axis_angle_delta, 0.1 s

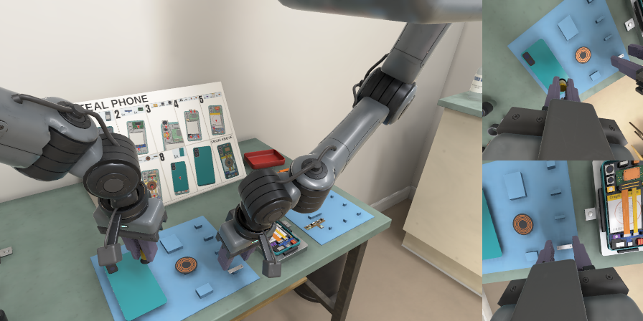R 180 94 37, 37 0 -93, 0 -100 0, 38. L 225 256 102, 19 -19 -96, -70 -71 0, 14. Base. Camera -221 378 521, 71 -52 -47, -57 -82 4

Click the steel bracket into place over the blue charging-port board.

right position: 0.0 0.0 -0.5; rotation: 0.00 0.00 -1.00 0.5
left position: 0.0 0.0 0.0; gripper: 0.0
